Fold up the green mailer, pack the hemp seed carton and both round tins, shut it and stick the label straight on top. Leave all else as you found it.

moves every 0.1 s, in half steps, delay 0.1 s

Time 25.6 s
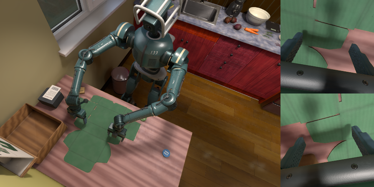C558 R417754343498598478592494462089e427683428 L483755316487598484592506462090e557675347

R499534502 L501534503
R500528500 L501530503
R503516499 L496518503
R509506495e504496495 L492510503
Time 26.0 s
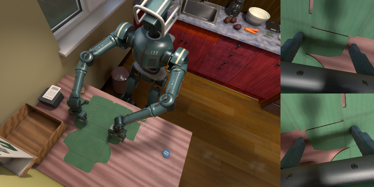C558 R417759343497598478592494462089e428686427 L483761317487598483592506462090e556678347

R516506494500500500500 L486510507501500498500
R520506492 L480508508
R515504492 L480504508
R514492493 L486492507502502505500
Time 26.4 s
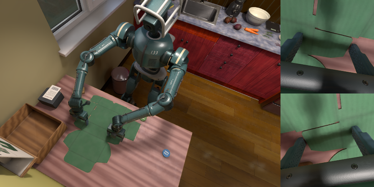C558 R419760342496598478592495461090e429685426 L481761317490598483593503462091e553679349

R513478495498500495500 L488478506503502508500e509482495
R519462493 L483462507
R521456492 L480456510
R509472495 L490472506
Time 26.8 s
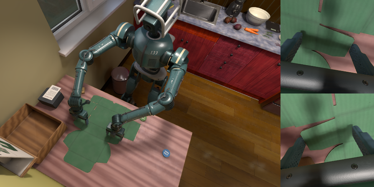C558 R420754342497598478592494461091e428683427 L480756317488598483592505462091e553676348

R492498503 L509496500
R475522510 L527520491
R470532512 L531534486
R489534504 L512534494
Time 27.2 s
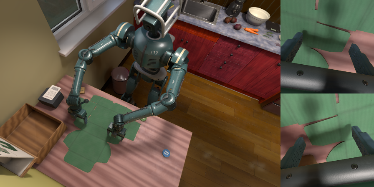C558 R417755343498597478592493461089e427682428 L483756317486598484592506461090e556675347

R513526495 L487526505499498497500
R522516491499500497500 L481516507497498492500
R520504492499500497497 L488508506493500486500
R517492493497498492500 L494506504493502486500
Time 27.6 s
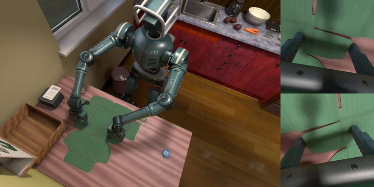C558 R419759343499597477592492461090e428686427 L482761317491598482593502462089e553679348

R515478492494498488500 L497506501496500489500
R523464489495500487494e491480505 L499510502499500493500
R529456485494500484482
R540464481495498487500
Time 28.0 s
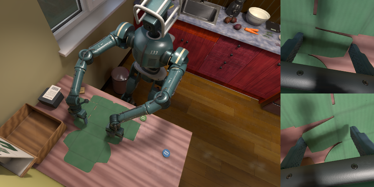C558 R419754342503597475591487461084e427683428 L482760317497598480592495462089e549678350

R552476479495496487481
R567492472493496483500
R572510470492498479484
R556520476492500476500 L499510502499500497500
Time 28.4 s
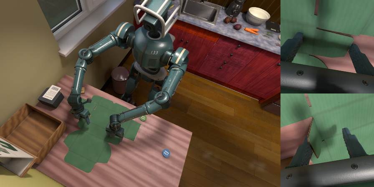C558 R430748338513595471590476463053e427681427 L482760317496598480592496462090e549679351

R544536481490500475497
R528540489492500480500 L499510502501500503500
R512534494494500488500 L496510503504500506500e508500497
R504520497498500495500 L491506505507500514500e512498493
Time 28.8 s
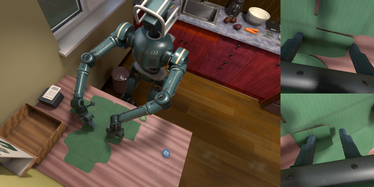C558 R438754334527590466585462465045e430689426 L482761317495598480592497462090e550678350

L486496507508500521496
L483478507509500522500
L478460509509500518486
L469454514507502514500
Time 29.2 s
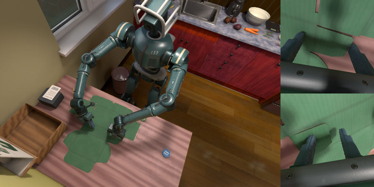C558 R438755334528590465585460465046e430690427 L481758317483597486592511463084e556677348

L459456520507502514483
L451470523507500514500
L441484525506500516479
L428506534509502522500
